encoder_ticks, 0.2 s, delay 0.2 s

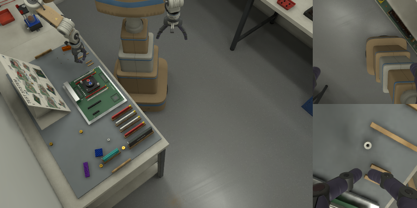R joints 86 48 -111 115 -69 -13 0, 314 -308 61, 0 0 -100, -91 43 0, 7, tips 0 -12 146, 0 12 146. L joints 143 28 -124 105 -73 42 -110, 369 255 360, 0 0 -100, 0 -100 0, 126, tips 0 75 146, 0 -74 147. Torso joints 557. Base. Camera 1314 224 1388, -47 -3 -88, -5 100 0
3024,2589,788,3352,1264,1900,2053,7,0,-12,146,0,12,146,3676,2365,635,3245,1219,2523,792,126,0,75,146,0,-74,147,557,0,0,2048

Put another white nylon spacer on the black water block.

3051,2644,809,3404,1227,1919,2192,23,0,-21,146,0,19,146,3676,2365,635,3246,1219,2523,793,126,0,75,146,0,-74,147,557,0,0,2048
